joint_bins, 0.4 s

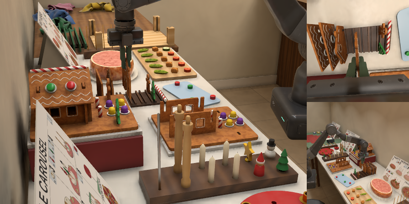R joints -4 50 57 0 72 77, 694 -24 147, 0 1 -100, -96 -28 0, 6. Torso joints 435. Base. Camera 562 1266 580, 3 -91 -40, -100 -3 0

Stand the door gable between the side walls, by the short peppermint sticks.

104 86 176 128 122 152 16 128 128 128 128
